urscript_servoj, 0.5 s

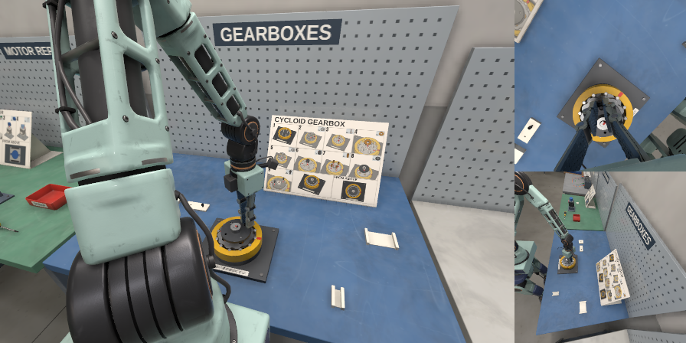R joints -37 30 -36 129 34 31 11, 394 37 99, 0 0 -100, -59 -80 0, 14. Torso joints 442. Base. Camera -72 -148 584, 80 25 -54, 28 -96 -3
servoj([-0.6442, 0.5184, -0.6196, 2.2529, 0.6011, 0.5364, 0.1915])
rq_move(230)
set_torso([0.442])
set_base([0.000, 0.000, 0.0000])

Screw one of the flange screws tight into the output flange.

servoj([-0.5890, 0.4963, -0.5487, 2.2500, 0.5223, 0.5192, -0.0549])
rq_move(255)
set_torso([0.441])
set_base([0.000, 0.000, -0.0001])
